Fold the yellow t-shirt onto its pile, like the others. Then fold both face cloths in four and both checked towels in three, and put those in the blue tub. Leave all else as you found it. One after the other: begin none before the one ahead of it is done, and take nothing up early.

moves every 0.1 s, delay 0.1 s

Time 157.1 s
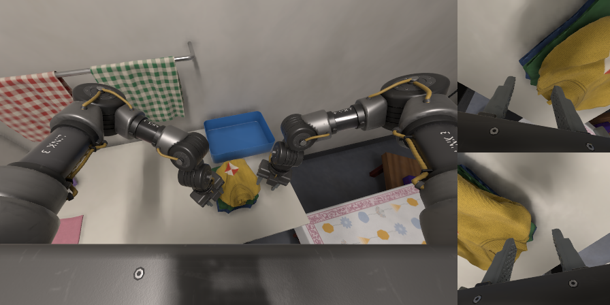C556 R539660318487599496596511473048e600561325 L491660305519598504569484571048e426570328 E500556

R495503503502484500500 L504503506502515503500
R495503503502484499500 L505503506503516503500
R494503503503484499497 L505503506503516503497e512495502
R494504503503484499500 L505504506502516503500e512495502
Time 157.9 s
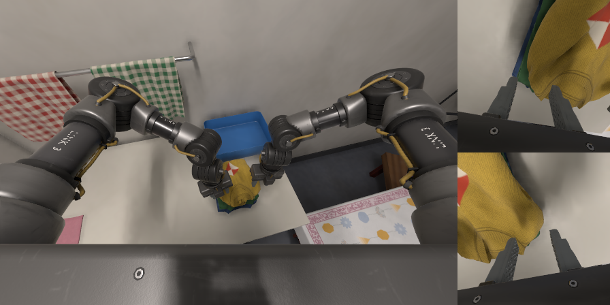C556 R534663320491600497598509519045e591561328 L495663310513599503594487532045e436567329 E500556

R497502501501493500500 L503502503501507501500
L501501501
R499500500500499500500
hold
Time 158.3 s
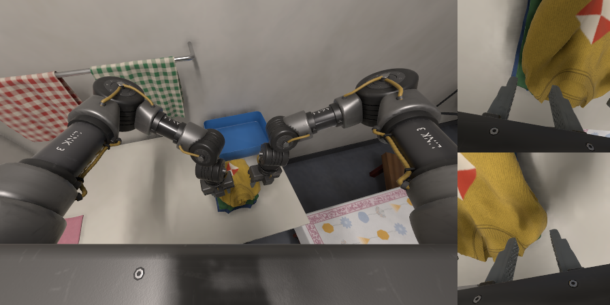C556 R533664320491600498596509526045e590561328 L496664310512599503596488525045e437567329 E500556

hold
R500502500 L500502500
R501505500 L500504500
R501507500 L500507500
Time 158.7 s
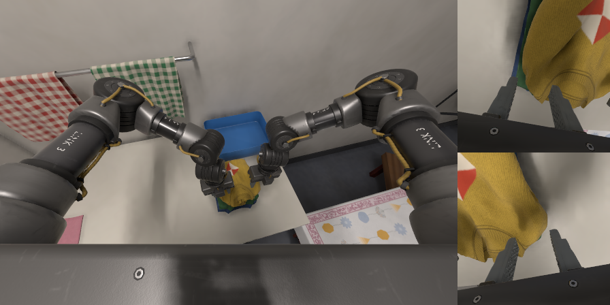C556 R533665320491600498596509525045e590562328 L496665310512599503596488526045e437568329 E500556

R500509500 L500509500
R500511500 L500511500
R501512500 L500512500
R501512500 L501512500
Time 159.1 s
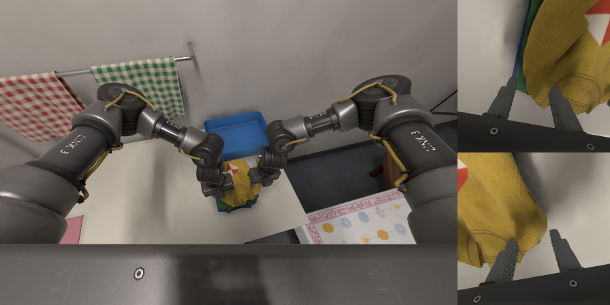C556 R533670320492600497596509525045e590566327 L496670311512599503596488526045e437572328 E500556

R501512500 L501512500
R500511500 L500512500
R500510499 L500510500500500501500
R500508500 L500507500
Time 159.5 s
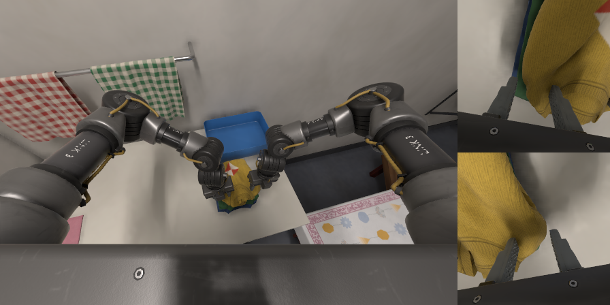C556 R533675320491600498596509526045e589570327 L496675311511599503596488526045e437576327 E500556

R501506500 L500505499
L500503499
hold
hold
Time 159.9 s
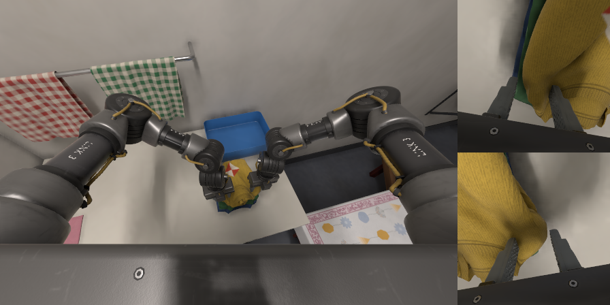C556 R533676320491600498596509525045e589571326 L496676311511599503596488526045e438577327 E500556

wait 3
R500501500 L500501500
hold
R500502500 L500501500
L500501500
R500501500
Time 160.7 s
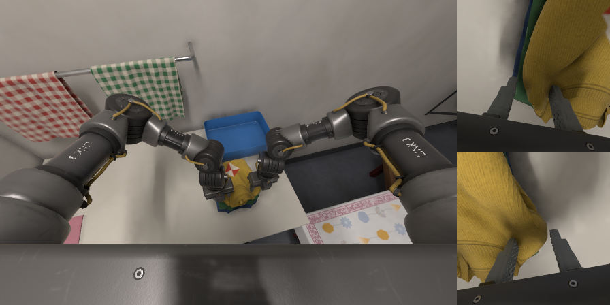C556 R533677321491600498596509525045e589571326 L496676311511599503596488526045e438577326 E500556

R500501500 L500501500
hold
R500501500
R500502500 L500501500
hold
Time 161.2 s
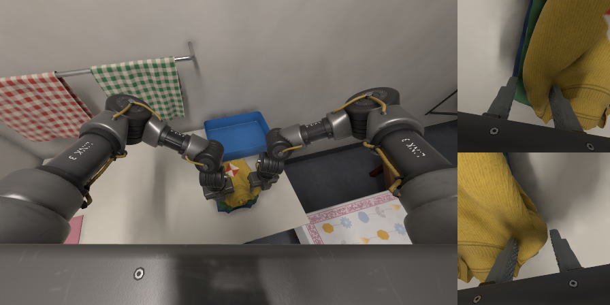C556 R533677321491600498596509525045e589572326 L496677311511599503596488526045e438577326 E500556

R500501500
hold
R500501500500500500492 L500501500500500500492
hold
R499501499500500499486 L501501500500500500486
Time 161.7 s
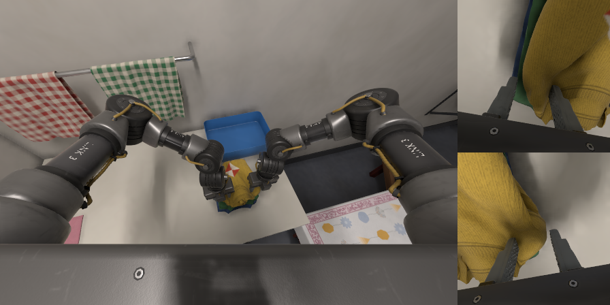C556 R533678321491600498596509526037e589572326 L496677311511599503596488526043e438578326 E500556

hold
R499501500500500500494 L501500500500500500494
R499501500 L501501500
R499501500500500500494 L501501500500500500494
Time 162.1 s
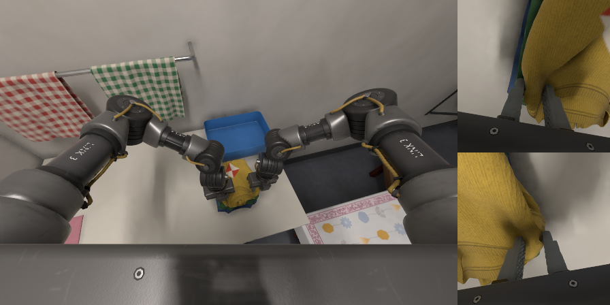C556 R533678320491600498596509525025e589572326 L497677311511599503596488526026e438578326 E500556

L501501500
R499501499500500500493 L501501500500500500493
L501501500
R499502500500500500496 L501501500500500500495
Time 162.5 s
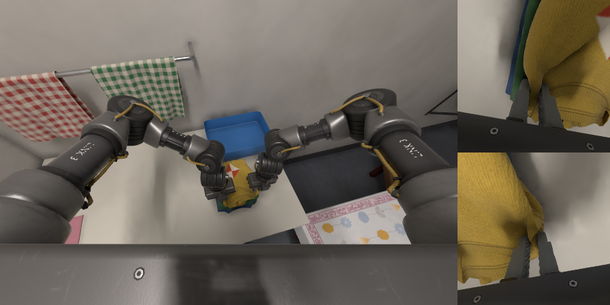C556 R532678320491600498596509525012e588572326 L497677311512599503596488526013e438578326 E500556

L501502500
R499501499500500499495 L500502500
L501501501
hold
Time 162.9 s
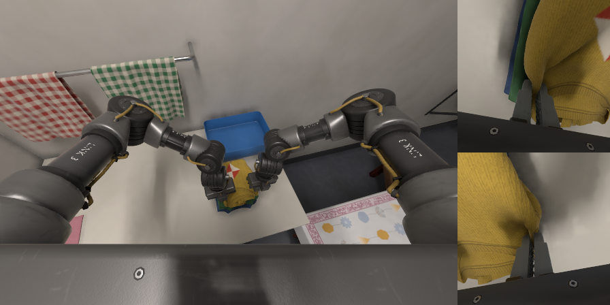C556 R532678320492600498596508525003e587572327 L497677311512599503596488526008e438578326 E500556

R497501500
L500502500
hold
L500501500
hold
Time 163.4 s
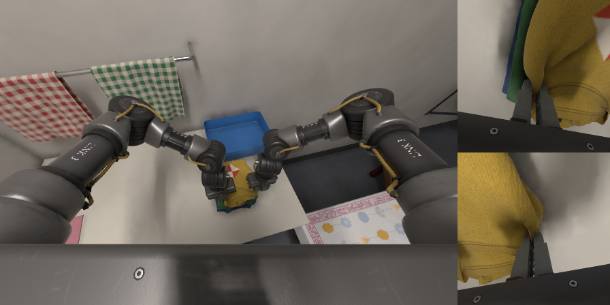C556 R532678320493600498596508526003e587572327 L498677311512599503596488526008e439578326 E500556

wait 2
R497495500500502503500 L499496501500498499500
R497488501499505504500 L499490501500496497500
R498482502498508505500 L498484502499492496495
R498479503497510505500 L498481502499490495500
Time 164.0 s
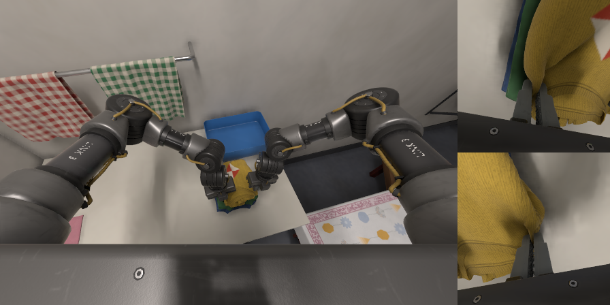C556 R532675320489599497597512520003e592570326 L498674311514599504594485530007e435576327 E500556

R498478503496513504500 L498479503498487495500
R498479503496515503500 L498480503497485496500
R498481504495515503500 L498481503497485496500
R498483504495515503500 L499483504497485496500
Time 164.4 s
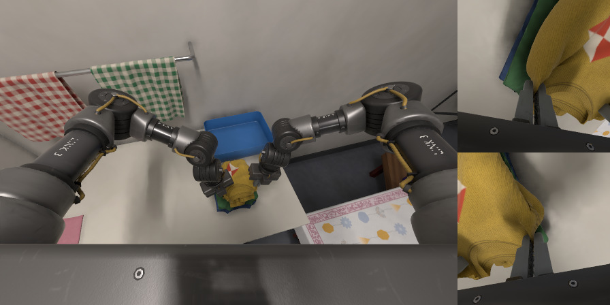C556 R531665322482598495598518500003e597566325 L497666313520598504585480549005e428572327 E500556

R499483505495516503500 L499484504497484496500
R499485504495516503500 L498485504496484496500
R498485504495516503500 L498485504496484495500
R498485504495516503500 L498484504497484495500e487490500
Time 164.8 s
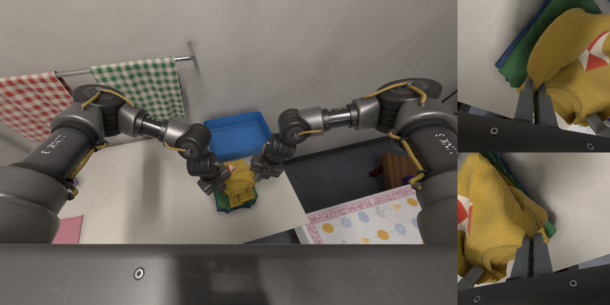C556 R530658324476597492595522476003e602563324 L496659315526597505570478568004e422570327 E500556

R498484505495516503500 L497484505497484496500e489490500
R499483504495516503500e509491497 L498483505497484496500e489491500
R499483504495516502500 L498482504497485496500
R499481504495516502500 L497481504496484496500
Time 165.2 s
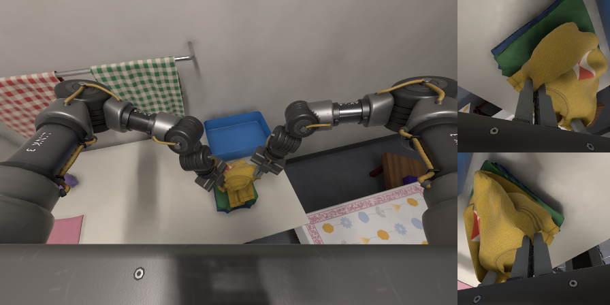C556 R529651325469595492585523452003e606560323 L496651316531595507550477583004e417565327 E500556

R499479505495515501500 L497479504495484497500
R499477505495516500500 L496477505495484498500
R499475505495516499500 L497475505495485498500
R499473506494516499500 L497474505494484498500
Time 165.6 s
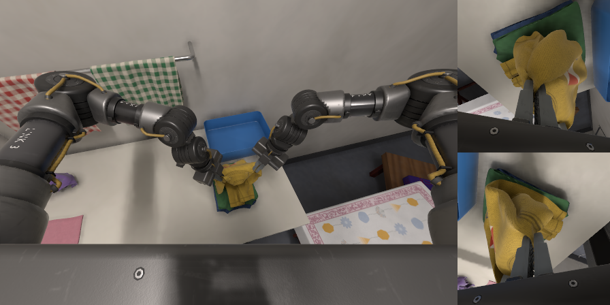C556 R528642327466594492571520432003e609555322 L495641319534594509528481594004e413559327 E500556

R498472506494515499500 L496472505494484499500
R498471505494515499500 L495471505494484499500
R499470505494516499500 L496470504494484498500
R500469505494516498500e501478500 L497470503494484498500
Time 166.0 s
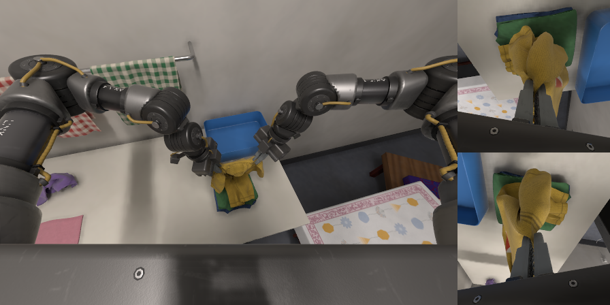C556 R527629330464593492553513416003e610548322 L494629321536593509505488599004e410550327 E500556

R500470503494515498500e499477499 L497470502494485499500
R500470502494514499500e501479498 L498470501494486499500e497472498
R501469500494509499500 L499470500494491499500
R502469498495503498500 L500469498495497500500
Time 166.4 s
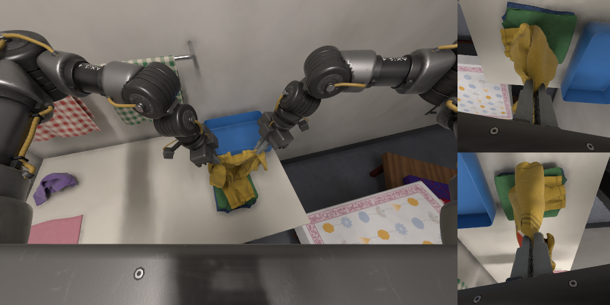C556 R526616331463593491534504406003e610539321 L493616322537592509483497599004e408540326 E500556

R502470496496501498500 L499470496496499500500
R502470495496500498500 L500470494496500500500
R503469493496500498500 L501469492495500500500
R503469491496500498500 L502468490495500500500
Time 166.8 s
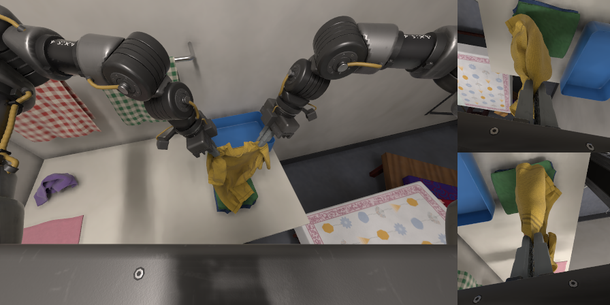C556 R527603329465592486533498406003e610531320 L494603320538592504482503598004e407530324 E500556

R504469489496500498500 L502469488495500500500
R505468488496500498500 L502469487496500500500
R505468487496500498500e501476492 L503468486496500500500e499475492
R505468485496500498500 L503468484495500500500e500474491
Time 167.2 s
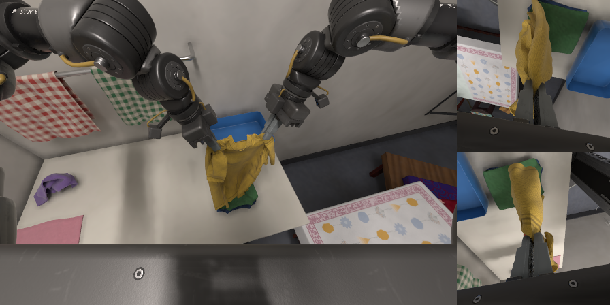C556 R528590324466592481532492406003e611522317 L495590315539592499481509598004e406521321 E500556

R505470484496500498500 L503470484495501500500e500479492
R504473486496500498500 L503473485496501500500
R504479489497500498500 L502479488497500500500
R503485492498500499500 L501485491
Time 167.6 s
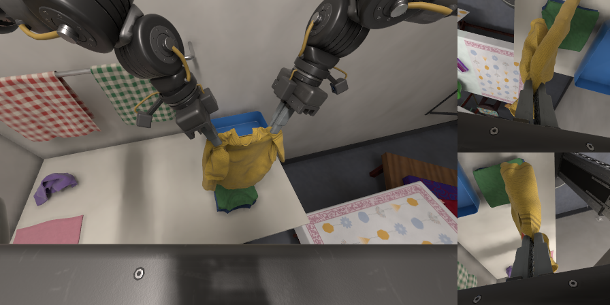C556 R530577318468592476531486406003e612515314 L496577309540591494481515597004e406513318 E500556

R502493496 L500493495
hold
R501500500
hold
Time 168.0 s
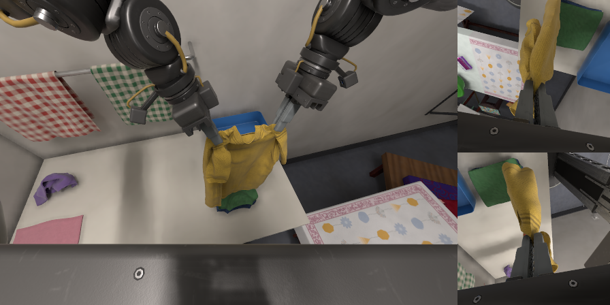C556 R530574317468591475531485406003e612514313 L497574308541591494481515597004e406512317 E500556

hold
hold
hold
hold
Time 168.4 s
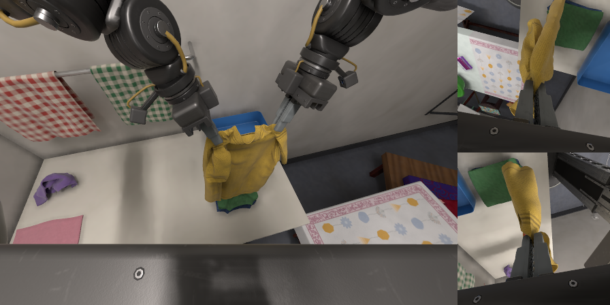C556 R530574317468591475531485406003e612514313 L497574308541591493481515597004e406512317 E500556

hold
hold
hold
hold
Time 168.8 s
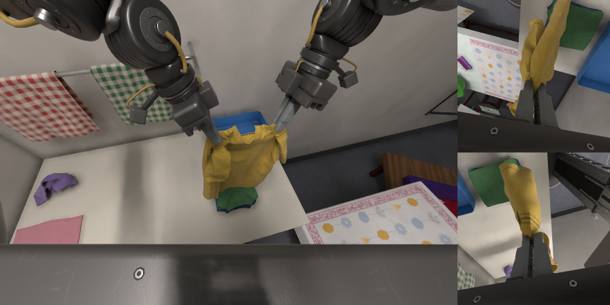C556 R530574317468591475531485406003e612514313 L497574308541591493481515597004e406512317 E500556

hold
hold
hold
hold
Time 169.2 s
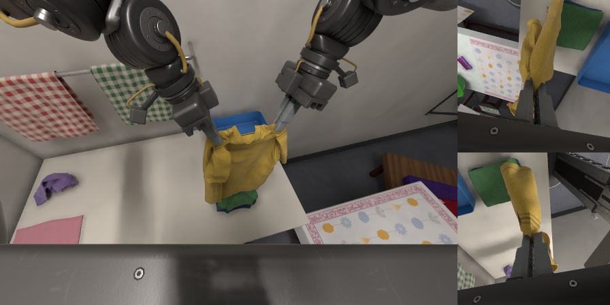C556 R530574317468591475531485406003e612514313 L497574308541591493481515597004e406512317 E500556

hold
hold
hold
hold
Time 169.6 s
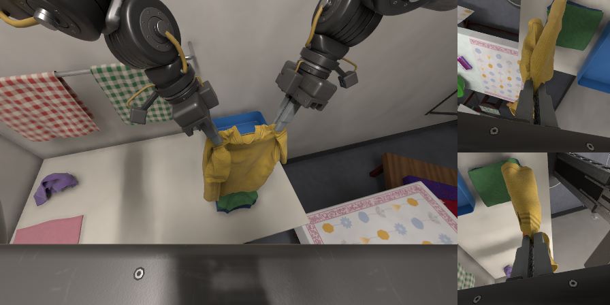C556 R530574317468591475531485406003e612514313 L497574308541591493481515597004e406512317 E500556

hold
hold
hold
hold
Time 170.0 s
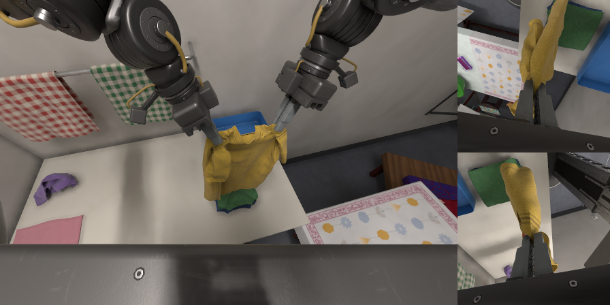C556 R530574317468591475531485406003e612514313 L497574308541591493481515597004e406512317 E500556

hold
hold
hold
hold
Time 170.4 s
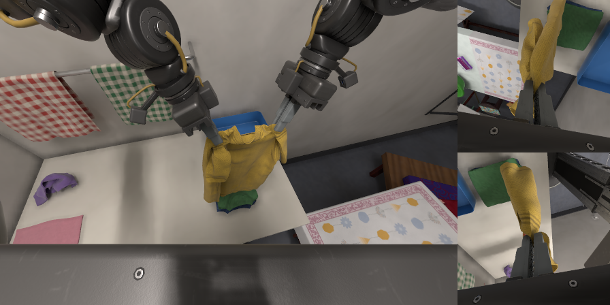C556 R530574317468591475531485406003e612514313 L497574308541591493481515597004e406512317 E500556

hold
hold
hold
hold
hold
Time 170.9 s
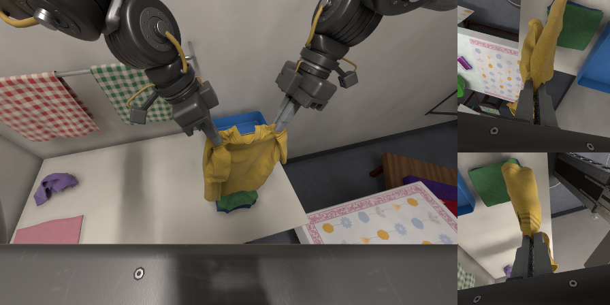C556 R530574317468591475531485406003e612514313 L497574308541591493481515597004e406512317 E500556

hold
hold
hold
hold
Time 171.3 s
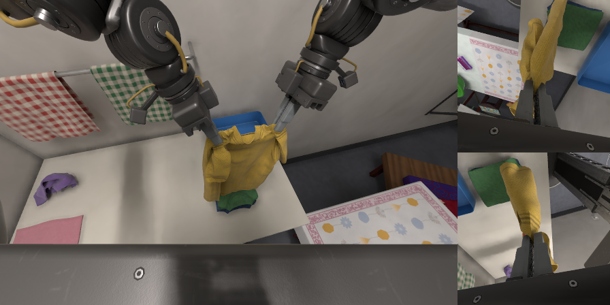C556 R530574317468591475531485406003e612514313 L497574308541591493481515597004e406512317 E500556

hold
B500500503
B500500512
L499500499 B500500525
R499500500 B500500539
L496500500499500500500 B500500551
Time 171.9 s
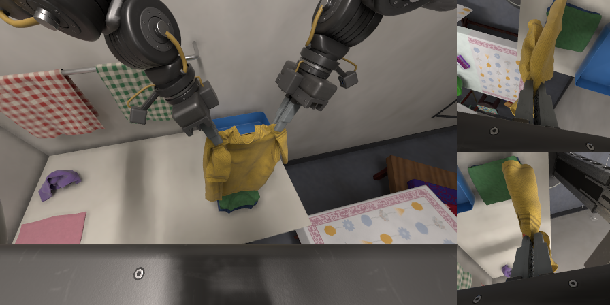C556 R530574317468591475531485406003e610514315 L497574308540591493481515597004e404512316 E500556

B500500560
R498500500500499499500 L497501499 B500500567
B500500572
B500500574
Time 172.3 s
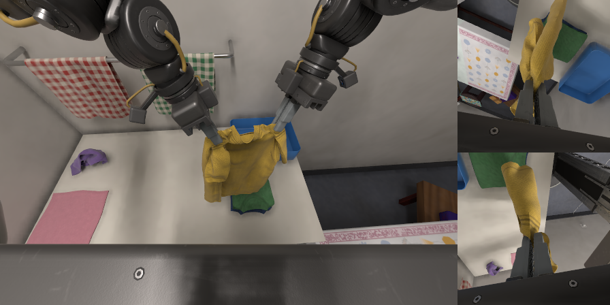C556 R530574317468591475531485406003e609514316 L497574308541591493481516597004e403512314 E500556

B500500575
B500500571
B500500567
B500500560
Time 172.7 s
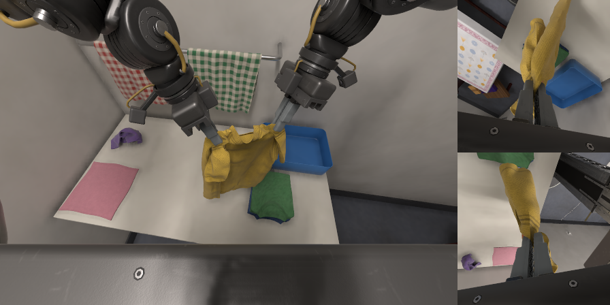C556 R530574317468591475531485406003e610514316 L497574308541591493481516597004e404512315 E500556

B500500550
B500500539
R503500500 B500500526
B500500512
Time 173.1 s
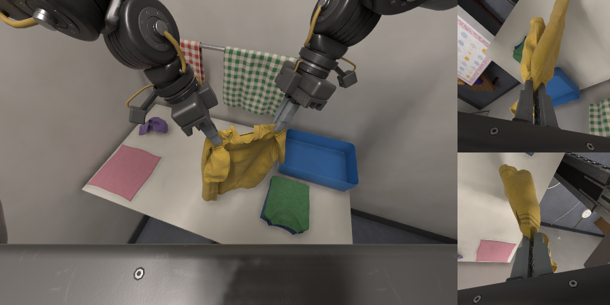C556 R530574317468591475531485406003e612514314 L497574308541591493481516597004e406512317 E500556

R504500500 L502500500
hold
hold
hold
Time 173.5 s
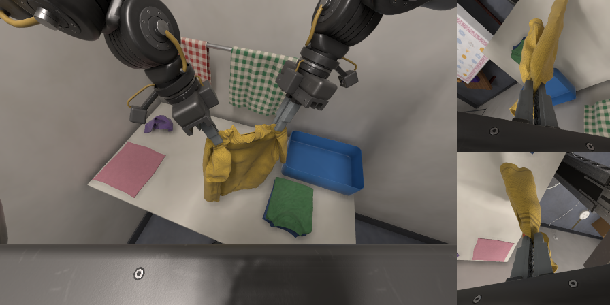C556 R530574317468591475531485406003e612514313 L497574308541591493481516597004e406512317 E500556

R499501500500500499500
hold
hold
hold
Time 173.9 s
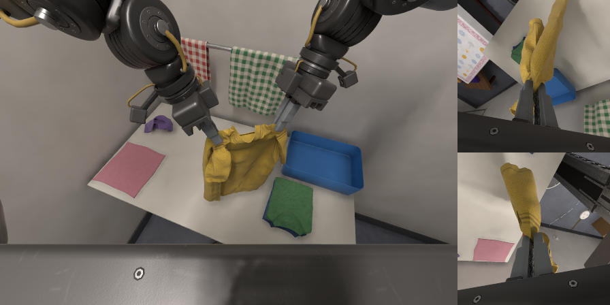C556 R530574317469591475531485406003e612514313 L497574308541591493481516597004e406512317 E500556

R501500500500500500500 L501500500500500500500
hold
R499500499 L498500499
R496501498500501500500 L495501499499502501500
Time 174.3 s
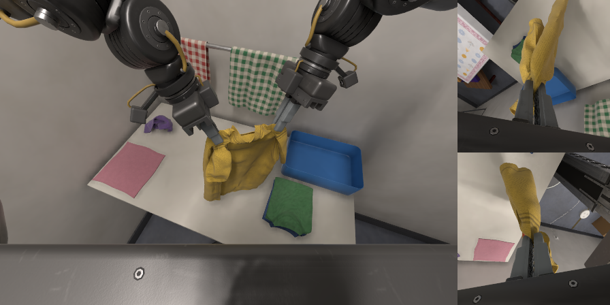C556 R530574317468591475530484406003e612514313 L497574308541591493481516597004e406512317 E500556

R493502496499502500500 L493502499499504501500
R490503493498503500500 L489503499498506500500
R486505491497504500500 L485504498497508501500
R482505489497506500500 L482505498497509501500
